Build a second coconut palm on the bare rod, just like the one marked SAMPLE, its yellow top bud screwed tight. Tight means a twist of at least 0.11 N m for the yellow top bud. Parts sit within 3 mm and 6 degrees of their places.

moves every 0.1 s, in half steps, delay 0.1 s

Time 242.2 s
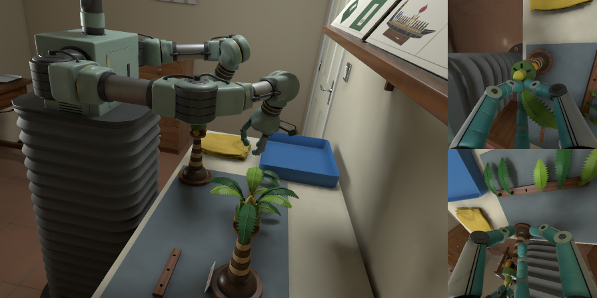C526 R532606482484593533422508438029t500477646i520511647m480511646e485553420 L489591510466592522591525534004t500512646i505497646m489493645e507546567

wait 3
L497500500
L497502500
L496506499
L494508500499500499500
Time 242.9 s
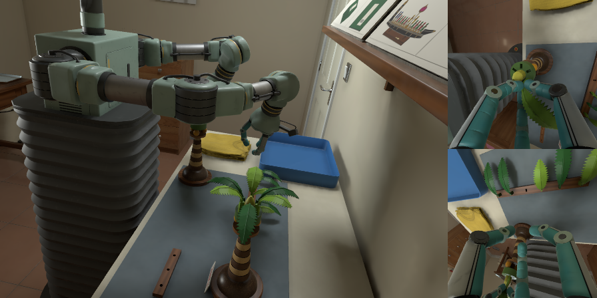C526 R532606482484593533422508438029t500477646i520511647m480511646e485553420 L489591510466592522591525534004t500512646i505497646m489493645e507546567

L494508500
L496506501e501516501
Le501512499
L497502500
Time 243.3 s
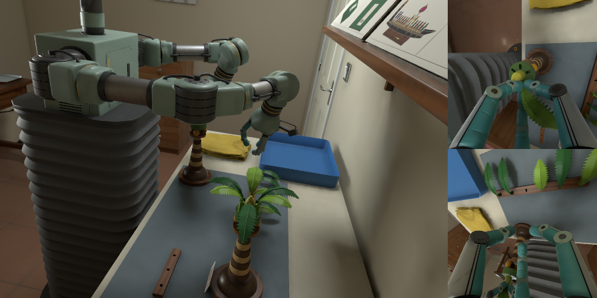C526 R532606482484593533422508438029t500477646i520511647m480511646e485553420 L489593510467592521591525534004t500512646i505497646m489493645e507548567

Li498501499
hold
hold
hold
R486508483496500499500 L501498496501500499500t500499500i499500500m501500500
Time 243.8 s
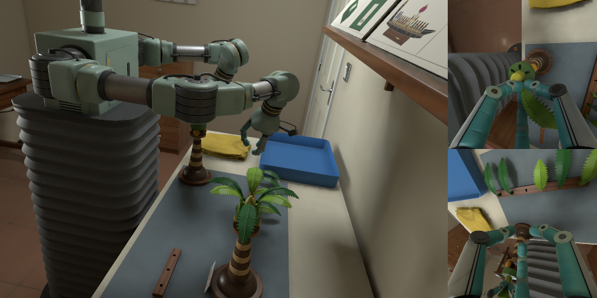C526 R532606482484593533422508438029t500477646i520511647m480511646e485552420 L489594510467592521591525534004t500512646i505497646m489493645e507549567

R472518463490500496500 L504498493501498499500t500501500i500501500m501500500
R456534434483500491500 L509498489504498499500t500502500i501499500m499499500
R446542416479500490500 L509498489507498499500t500501500i500500499m499500500
R438550402475500488500e462516415 L510498487507498499500t500501500i500500499m498499500e502488484
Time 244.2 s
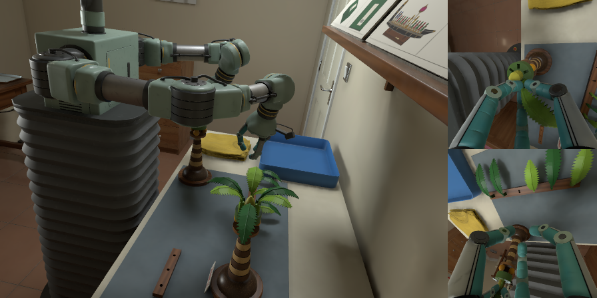C526 R528609476486595528422507438029t500477646i520511647m480511646e483553413 L490594510467592522591524535006t500513646i507496647m489493646e507549566

R436552397475500488500 L509496489507496499500m499500500
R435554399475500488500 L509492489507498499500t500509500i510495499m492495500
R439550403475500488500 L511488489t500505500i508496498m495498500
R446544416477500491500 L513480487504500499500t500512501i516491498m489494501
